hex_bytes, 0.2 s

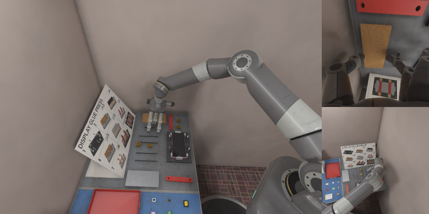R -22 769 705, -17 98 13, -2 13 -99, 59, tips 0 -43 175, 30 123 158, 0 39 177, -30 122 159. Base. Camera 810, 2 70 72, 100 -3 0

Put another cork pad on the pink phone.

816809864800800800A1D80080F8078007FC7F98007EA806800804800800800800
